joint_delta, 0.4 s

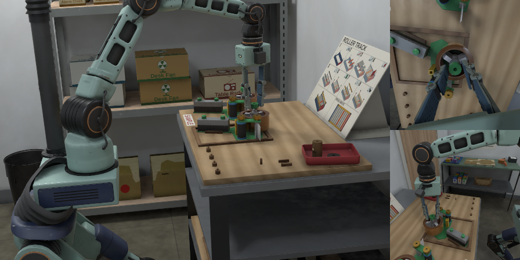R joints -40 33 -27 76 15 74 82, 546 217 120, 1 0 -100, 94 35 1, 35. Torso joints 219. Base. Camera 160 -1558 614, 10 95 -31, 99 -12 -5

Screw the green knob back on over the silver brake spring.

R560490591494451499013500 B500500500
